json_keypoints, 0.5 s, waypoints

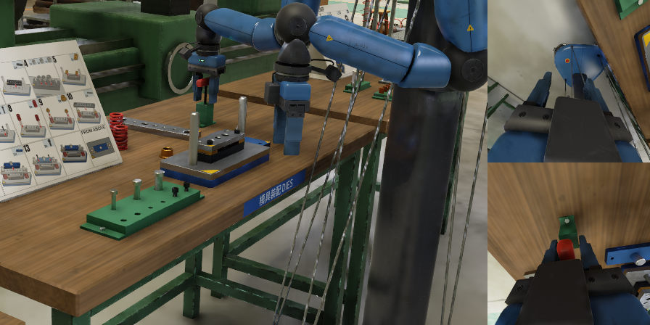R 210 -556 78, 0 0 -100, -63 77 0, 40. L 284 136 154, 0 0 -100, -14 -99 0, 65. Base. Camera 863 1323 529, -37 -88 -30, -93 36 7
{"right": {"points": [210.3, -555.5, 198.5, 229.0, -578.9, 78.4, 191.0, -532.4, 78.5]}, "left": {"points": [284.7, 136.1, 273.7, 278.2, 93.9, 153.8, 290.5, 177.8, 153.5]}, "base": [0.0, 0.0, 0.000]}

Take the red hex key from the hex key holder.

{"right": {"points": [210.1, -555.1, 198.7, 216.2, -563.1, 78.7, 203.6, -547.6, 78.7]}, "left": {"points": [284.6, 136.2, 273.6, 278.2, 94.0, 153.7, 290.4, 177.9, 153.5]}}
